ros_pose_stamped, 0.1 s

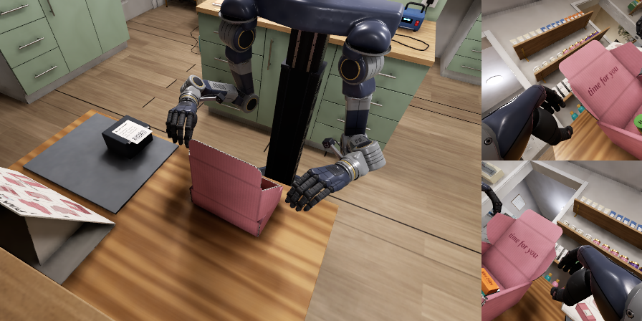R 478 -174 1016, 73 32 -60, 54 25 80, 41, tips 15 18 124, 21 74 126, 4 74 125, -13 75 122, -28 77 109. L 533 189 1022, 67 -35 -66, -54 38 -75, 40, tips 16 -19 124, 21 -75 126, 4 -75 125, -13 -75 121, -28 -77 109. Base. Camera 972 226 1609, -62 -28 -73, -44 90 4
right_pose: {position: {x: 0.4777, y: -0.1745, z: 1.0159}, orientation: {x: 0.485, y: 0.752, z: 0.371, w: 0.248}}
right_gripper: {position: 0.0405}
right_thumb: {thumb_x: 0.0151, thumb_y: 0.0185, thumb_z: 0.1245}
right_index: {index_x: 0.0213, index_y: 0.0738, index_z: 0.1255}
right_middle: {middle_x: 0.0044, middle_y: 0.0742, middle_z: 0.1248}
right_ring: {ring_x: -0.0125, ring_y: 0.0746, ring_z: 0.1219}
right_little: {little_x: -0.0278, little_y: 0.0770, little_z: 0.1094}
left_pose: {position: {x: 0.5335, y: 0.1892, z: 1.0216}, orientation: {x: -0.439, y: 0.798, z: -0.345, w: 0.227}}
left_gripper: {position: 0.0405}
left_thumb: {thumb_x: 0.0155, thumb_y: -0.0193, thumb_z: 0.1243}
left_index: {index_x: 0.0214, index_y: -0.0747, index_z: 0.1256}
left_middle: {middle_x: 0.0039, middle_y: -0.0748, middle_z: 0.1254}
left_ring: {ring_x: -0.0128, ring_y: -0.0752, ring_z: 0.1214}
left_little: {little_x: -0.0277, little_y: -0.0774, little_z: 0.1088}
base: {forward: 0.0000, left: 0.0000, turn_left: 0.000}

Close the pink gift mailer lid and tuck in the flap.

right_pose: {position: {x: 0.5078, y: -0.1761, z: 1.0258}, orientation: {x: 0.433, y: 0.809, z: 0.343, w: 0.204}}
right_gripper: {position: 0.0403}
right_thumb: {thumb_x: 0.0152, thumb_y: 0.0194, thumb_z: 0.1245}
right_index: {index_x: 0.0219, index_y: 0.0736, index_z: 0.1256}
right_ring: {ring_x: -0.0125, ring_y: 0.0745, ring_z: 0.1219}
right_little: {little_x: -0.0277, little_y: 0.0773, little_z: 0.1094}
left_pose: {position: {x: 0.5419, y: 0.1934, z: 1.0352}, orientation: {x: -0.402, y: 0.851, z: -0.299, w: 0.159}}
left_gripper: {position: 0.0402}
left_thumb: {thumb_x: 0.0153, thumb_y: -0.0197, thumb_z: 0.1235}
left_index: {index_x: 0.0216, index_y: -0.0745, index_z: 0.1251}
left_middle: {middle_x: 0.0039, middle_y: -0.0751, middle_z: 0.1254}
left_ring: {ring_x: -0.0128, ring_y: -0.0751, ring_z: 0.1214}
left_little: {little_x: -0.0278, little_y: -0.0772, little_z: 0.1088}
